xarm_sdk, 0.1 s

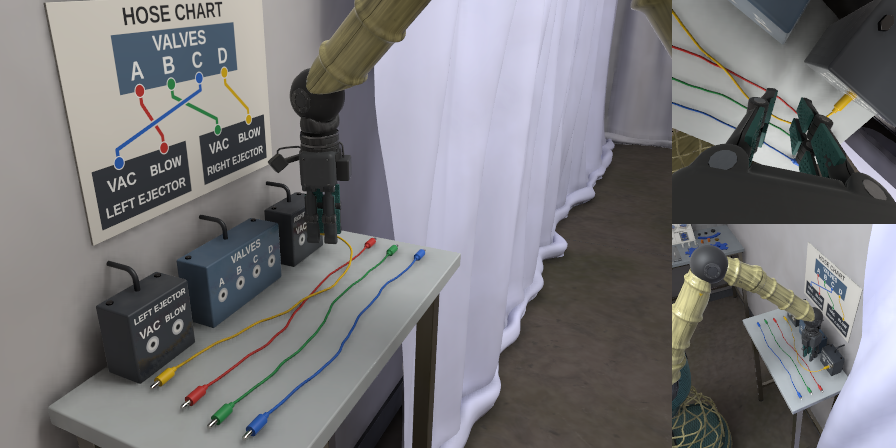R 728 -296 990, 0 -5 -100, 26 -96 5, 29. Camera 305 540 1384, 40 -83 -38, -91 -42 -2
arm.set_servo_cartesian([727.7, -295.9, 990.2, 177.4, 0.5, 15.0])
arm.set_gripper_position(219)

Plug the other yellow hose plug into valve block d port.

arm.set_servo_cartesian([724.6, -254.0, 994.7, 176.4, 0.3, 23.8])
